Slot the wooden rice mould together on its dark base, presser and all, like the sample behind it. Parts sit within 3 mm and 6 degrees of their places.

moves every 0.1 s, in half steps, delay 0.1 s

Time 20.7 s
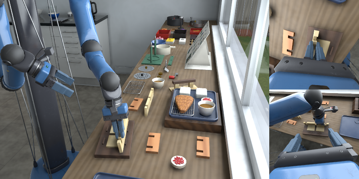C527 R438604464575564516520500402094e358614508 L482656455510597480401512507011e447590541

L506500500502500515500
L506500500500500515500
L506502500500500513500
L502502501
L502502501
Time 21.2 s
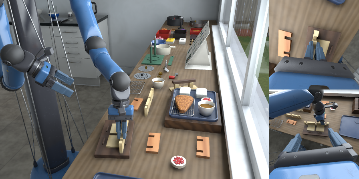C527 R438604464575564516520500402094e358614508 L483657455498598481400500507011e452585538

hold
hold
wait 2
L500502500500500500524
hold
hold
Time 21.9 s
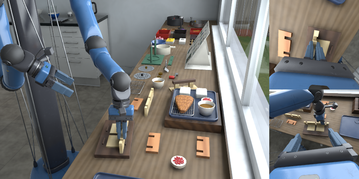C527 R438604464575564516520500402094e358614508 L484657455498598481400500507011e452585538

hold
hold
hold
L499494502
L499484502
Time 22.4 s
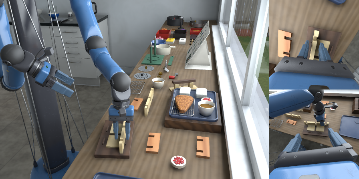C527 R438604464575564516520500402094e358614508 L484657455498598481400500507035e452585538

L501474504
L503464509498500501500
L508460523495500503500
L514464542491500501500
L520476565487502500500
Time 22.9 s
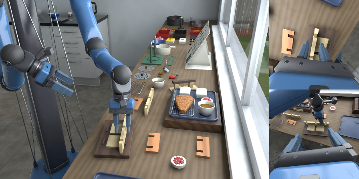C527 R438604464575564516520500402094e358614508 L485648459498598478400499507035e451592545

L527490583485504502500
L530500595482504503500
L530504599482504503500
L532504600480504502500
L532502600480504502500
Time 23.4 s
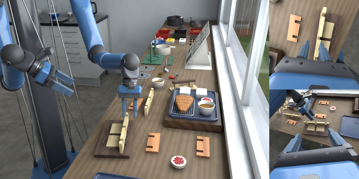C527 R438604464575564516520500402094e358614508 L493646483495593463401499511035e447607570

L530502599482504503500
L530502599482504503500
L531504597480502502500
L533504598480502502500
L532502600482504503500
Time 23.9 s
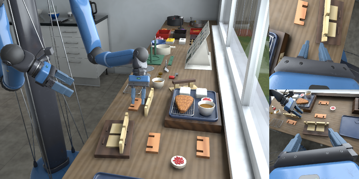C527 R438604464575564516520500402094e358614508 L502647510491584446401499514035e441613588

L532500600482504503500
L531502597480504502500
L531502597480504502500
L531502597482502503500
L530502595484502504500
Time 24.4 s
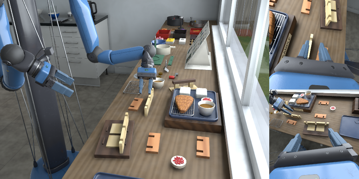C527 R438604464575564516520500402094e358614508 L511647538487572432402499518035e441613596

L525504581485504502500
L520510558487504500500
L512512535493502502500
L506514514498500501500
L502514501
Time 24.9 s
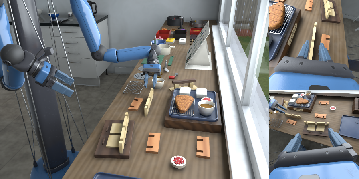C527 R438604464575564516520500402094e358614508 L516649555484563424402500520035e446612599

L500510494
L499506496
L499502498500500500500
L500500500
hold
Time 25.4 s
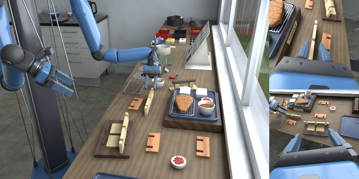C527 R438604464575564516520500402094e358614508 L516652554484563424402500520035e445612599

hold
L498506493
L498516485
L498524479
L497528476501502498471
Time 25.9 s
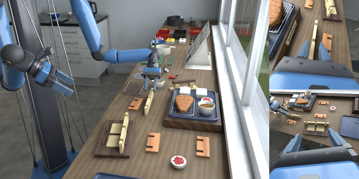C527 R438604464575564516520500402094e358614508 L516655551484563424402500520035e446612599

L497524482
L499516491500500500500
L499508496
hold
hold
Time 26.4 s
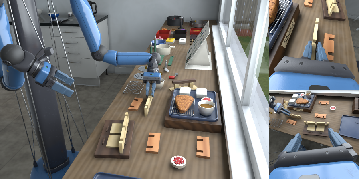C527 R438604464575564516520500402094e358614508 L516659549484563424402500521011e446612598

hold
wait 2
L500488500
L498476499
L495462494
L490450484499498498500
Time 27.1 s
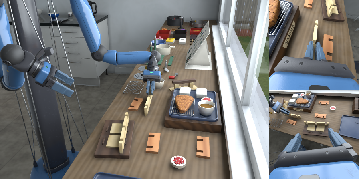C527 R438604464575564516520500402094e358614508 L515654548484563424402500520012e445613598

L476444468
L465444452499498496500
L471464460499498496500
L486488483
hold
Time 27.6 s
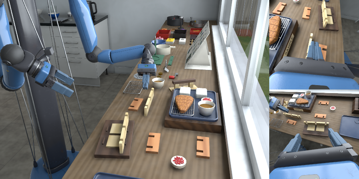C527 R438604464575564516520500402094e358614508 L509643539488564424402504519002e438614597

hold
L507502512500500500534
L511504526
L518510543499502502500
L527514556501504504500
